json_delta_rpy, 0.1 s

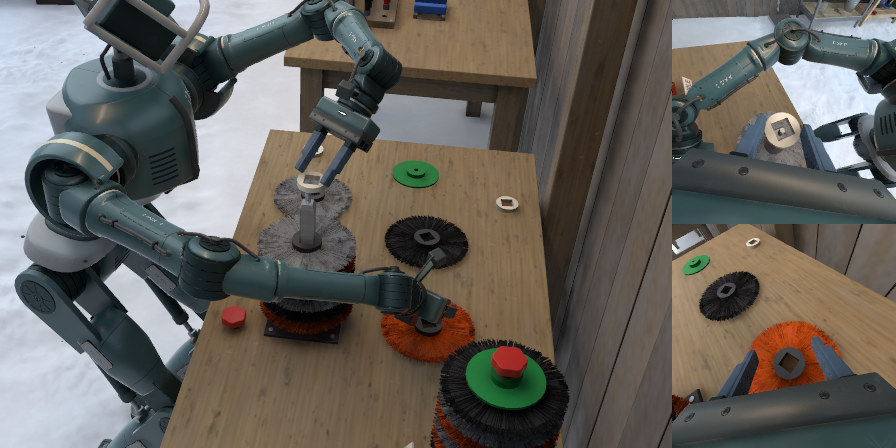R 653 -42 820, 20 72 -67, 96 -27 -1, 74. L 431 -77 1079, -30 -69 -66, -92 38 2, 48. Base. Camera 849 -1239 1932, -24 75 -62, 94 33 3

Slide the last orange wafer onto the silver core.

{"right": {"position": {"x": 0.0, "y": 0.0, "z": -6.5}}, "left": {"position": {"x": -1.7, "y": -1.6, "z": -7.9}, "grip": 0.35}}
